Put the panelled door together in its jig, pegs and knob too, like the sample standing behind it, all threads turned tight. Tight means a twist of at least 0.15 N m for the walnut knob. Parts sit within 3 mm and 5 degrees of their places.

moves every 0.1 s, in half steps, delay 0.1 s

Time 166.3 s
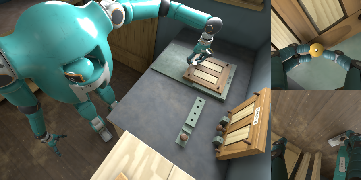C556 R348776302520597487487516598126t500425646i512574647m488574647e358650327 L590641396501600500406501467023t500522630i512481631m488484630e538586450

L500508500
L500508500
L500508500
L500506500
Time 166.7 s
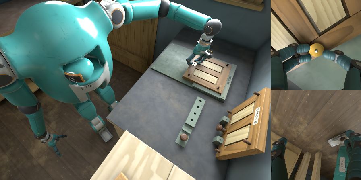C556 R348776302520597487487516598126t500425646i512574647m488574647e358650327 L590643396500600500406500467023t500522630i512481631m488484630e538587450

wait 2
L500498500t500495498i500504498m500503499
Lt500498499i500502499m500501499
L500498500t500501500i500499500m500499500
Lt500503500i500498500m500498500
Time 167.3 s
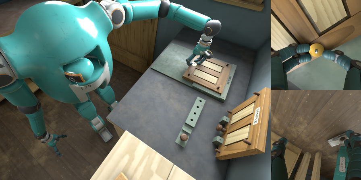C556 R348776302520597487487516598126t500425646i512574647m488574647e358650327 L590644396500600500406500467023t500522630i512481631m488484630e538588450

Lt500504500i500496500m500496500
L500496500t500508500i500492500m500489500
L500476500t500508501i500491500m500488500
L498456496
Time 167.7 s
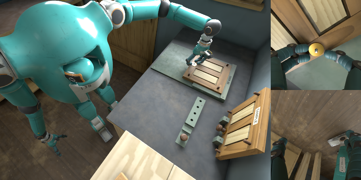C556 R348776302520597487487516598126t500425646i512574647m488574647e358650327 L590643396500600500406501467031t500526630i512477631m488479630e538587450

L490450469500494500500t500502500
L481456438500488500500t500500499
L473476415500484500500
L467494401500482500500
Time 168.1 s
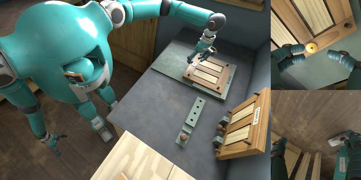C556 R348776302520597487487516598126t500425646i512574647m488574647e358650327 L588634390501600500407501463044t500532630i512470631m488470630e540585447

L465502396500482500500e530514435
L467502395500482500500e527506433
L465502396499482501500e526502428
L467504398499482501500e521510424
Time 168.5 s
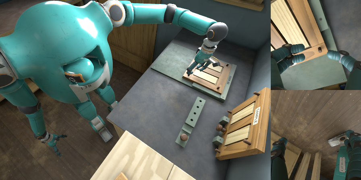C556 R348776302520597487487516598126t500425646i512574647m488574647e358650327 L580633368501600500413501450044t500531630i512470631m488470630e546588433

L467506398500482500500e520508420
L465504396500480500500e517504417
L467502398499480499500e511508415
L467504398497482500500e507504413
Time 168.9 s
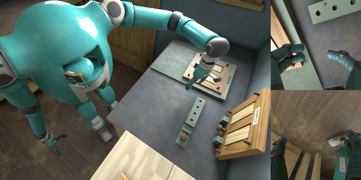C556 R348776302520597487487516598126t500425646i512574647m488574647e358650327 L573634345500600500421501438044t500531630i512470631m488470630e551590415

L467504398499482501500e504496411
L465502396500482500500e497498407
L464502398500482500500
L465502399499482499500
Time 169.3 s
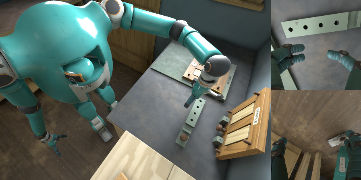C556 R348776302520597487487516598126t500425646i512574647m488574647e358650327 L565635323500600500431500428044t500531630i512470631m488470630e551590395

L467504398499480499500
L467506398499482499500
L467516403500486500500
L472526413500490500500
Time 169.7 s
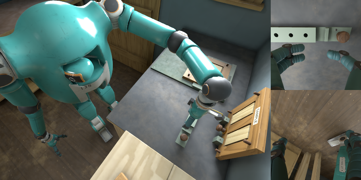C556 R348776302520597487487516598126t500425646i512574647m488574647e358650327 L557636301500600500441500419044t500531630i512470631m488470630e545590373

L479528437
L486524459
L494514480
L500506494499500499500
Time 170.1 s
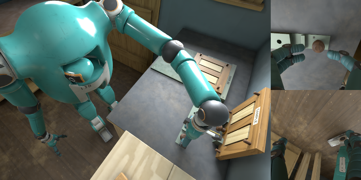C556 R348776302520597487487516598126t500425646i512574647m488574647e358650327 L552641286500600500445500416044t500531630i512470631m488470630e538591359

hold
hold
L499512501
L499524501
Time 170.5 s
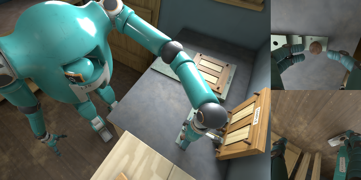C556 R348776302520597487487516598126t500425646i512574647m488574647e358650327 L552642285501600500445500416044t500531630i512470631m488470630e537591358

L499528501
L500522500
L500514500
L500506500
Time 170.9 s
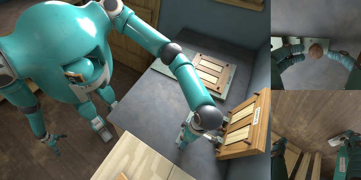C556 R348776302520597487487516598126t500425646i512574647m488574647e358650327 L552647286501600500445500416044t500531630i512470631m488470630e536593359

hold
hold
L500498500t500494500i500504500m500504500
Li500505500m500505500
L500498500t500494500i500505500
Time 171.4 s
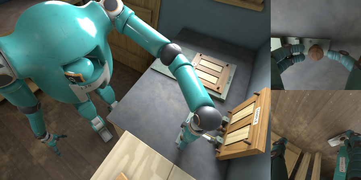C556 R348776302520597487487516598126t500425646i512574647m488574647e358650327 L552648286501600500445500416042t500530630i512471631m488471630e536594359

Li500505500m500505500
Li500505500m500505500
Lt500498500i500505500
Lt500498500i500505500m500505501
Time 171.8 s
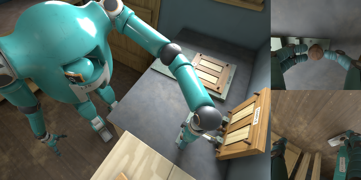C556 R348776302520597487487516598126t500425646i512574647m488574647e358650327 L552647286501600500445500416029t500524630i512478631m488478630e536594359

Lt500497500i500505500m500505501
Lt500496500i500502500m500505500
Lt500501500i500499500m500503500
L500500500t500494496i500506497m500505497
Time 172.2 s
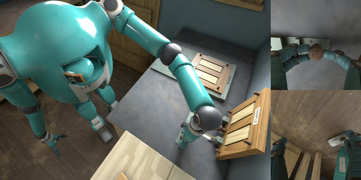C556 R348776302520597487487516598126t500425646i512574647m488574647e358650327 L552647286501600500445500416024t500523630i512481631m488482631e536594359

Lt500488492i500512494m500510494
Lt500486492m500510494
Lt500489495i500510496m500509496
L500496500t500488495i500511495m500510496
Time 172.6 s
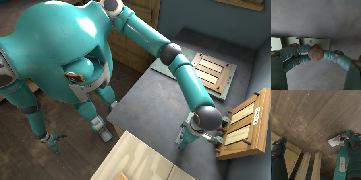C556 R348776302520597487487516598126t500425646i512574647m488574647e358650327 L552647286501600500445500416021t500521628i512482630m488483630e536594359

L500476500
L502452504i500512495e511472505
L508434524500496500500
L516432548500490500500
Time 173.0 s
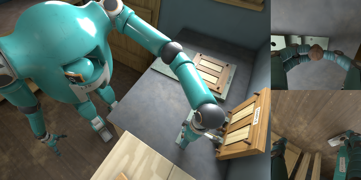C556 R348776302520597487487516598126t500425646i512574647m488574647e358650327 L552640287501600500445500416021t500521629i512482630m488484630e539589361

L525458576500484500500t500487494m500511495
L533484594500482500500t500485492i500514493m500512494
L535496604501480501500t500483491i500515492m500513493
L535496604501480501500
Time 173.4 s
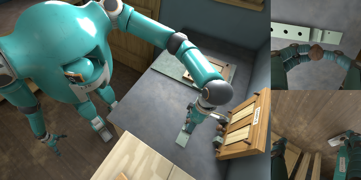C556 R348776302520597487487516598126t500425646i512574647m488574647e358650327 L558632304501600499456500410021t500521629i512483630m488484630e547590379

L535498604501480501500e522500600
L535498604500478500500
L535496604499478501500
L535498604500480503500
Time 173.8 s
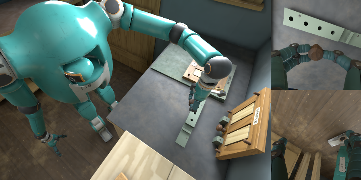C556 R348776302520597487487516598126t500425646i512574647m488574647e358650327 L565632323501600499469500405021t500521629i512482630m488484630e551591395

L536498602501480501500
L535498604503480500500
L535496604500480500500
L533496602500480500500
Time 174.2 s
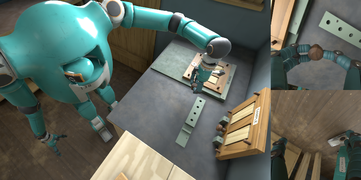C556 R348776302520597487487516598126t500425646i512574647m488574647e358650327 L574631349501600500486500401021t500521629i512482630m488484630e550588421

L535496604501478501500e482464584
L535498604501478501500
L535498604500480500500
L536498602500480500500
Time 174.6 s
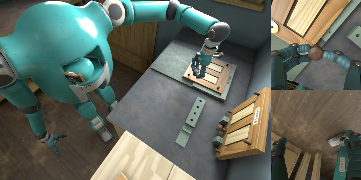C556 R348776302520597487487516598126t500425646i512574647m488574647e358650328 L581631369500600500500500400021t500521629i512482630m488484630e547582435

L533510597500484500500
L528524587501490499500
L522528567501494499500
L514524543
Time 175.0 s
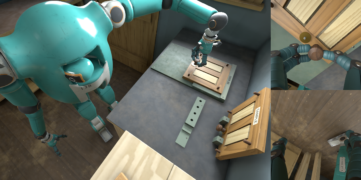C556 R348776302520597487487516598126t500425646i512574647m488574647e358650328 L588633390501600500511500401021t500521629i512482630m488484630e541574448

L506514520
hold
L500500500
hold
